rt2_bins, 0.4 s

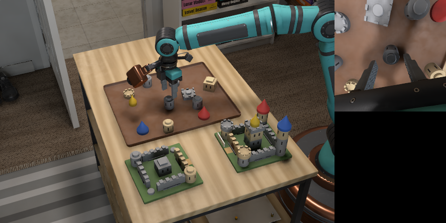R 761 -226 81, 0 0 -100, -34 94 0, 55. Camera 1100 1084 1165, -18 -73 -66, -96 27 -4

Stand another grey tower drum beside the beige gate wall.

0 128 129 100 128 128 128 128
